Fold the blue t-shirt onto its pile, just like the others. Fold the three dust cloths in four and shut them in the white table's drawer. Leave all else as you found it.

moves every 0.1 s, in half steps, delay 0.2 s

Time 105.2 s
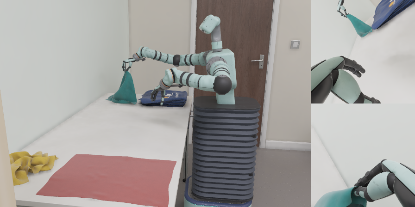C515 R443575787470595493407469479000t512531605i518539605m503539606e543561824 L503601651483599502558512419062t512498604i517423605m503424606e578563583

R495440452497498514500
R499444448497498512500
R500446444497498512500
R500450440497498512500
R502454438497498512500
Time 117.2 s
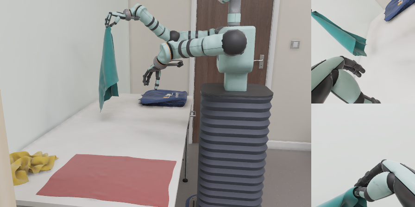C515 R433496666440579484424438479000t512531605i518539604m503539606e528514716 L495563580483598502558512419062t512498604i517423605m503424606e569511513

hold
hold
hold
hold
hold
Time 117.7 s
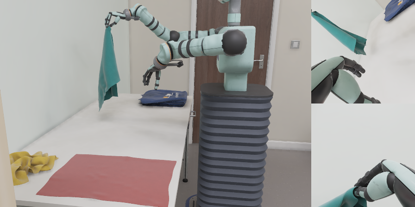C515 R433496666440579484424438479000t512531605i518539604m503539606e528514716 L495563580483598502558512419062t512498604i517423605m503424606e569511513

hold
hold
hold
hold
hold
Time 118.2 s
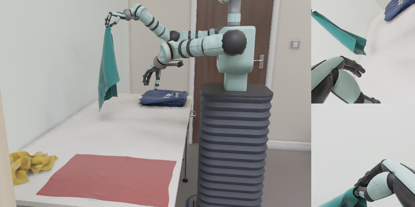C515 R433496666440579484424438479000t512531605i518539604m503539606e528514716 L495563580483598502558512419062t512498604i517423605m503424606e569511513

hold
hold
hold
hold
hold
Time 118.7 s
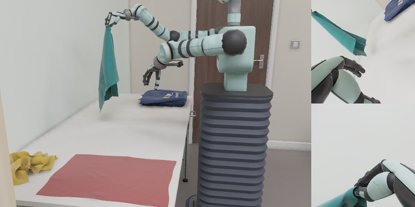C515 R433496666440579484424438479000t512531605i518539604m503539606e528514716 L495563580483598502558512419062t512498604i517423605m503424606e569511513

hold
hold
hold
hold
hold
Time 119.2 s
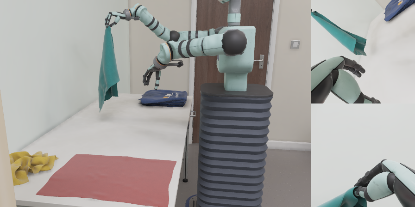C515 R433496666440579484424438479000t512531605i518539604m503539606e528514716 L495563580483598502558512419062t512498604i517423605m503424606e569511513

hold
hold
hold
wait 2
Le496480502
Le489450509
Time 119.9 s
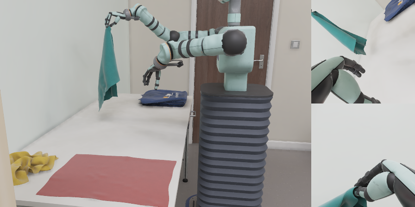C515 R433496666440579484424438479000t512531605i518539604m503539606e528514716 L495563580483598502558512419062t512498604i517423605m503424606e569511513

Le489444511
Le493456509
Le489468511
Le492476507
Le494484504
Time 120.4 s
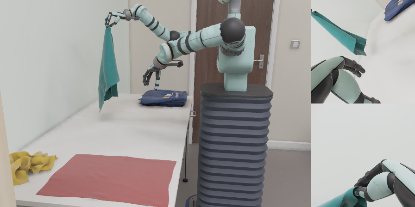C515 R433496666441579484424438479000t512531605i518539604m503539606e528514716 L495563580483598502558512419062t512498604i517423605m503424606e568500515

hold
Le494490504
hold
Le494492504
hold
